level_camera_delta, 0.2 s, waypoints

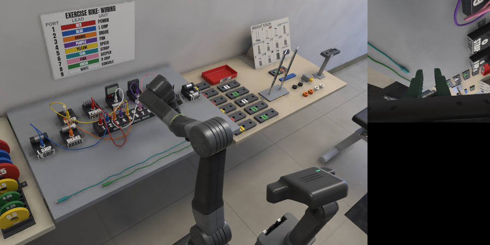R 78 863 1001, 40 85 35, -27 -25 93, 21. Base. Camera 974, 8 68 73, 99 -12 0

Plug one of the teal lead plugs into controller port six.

R529522473497485478500 B500500500
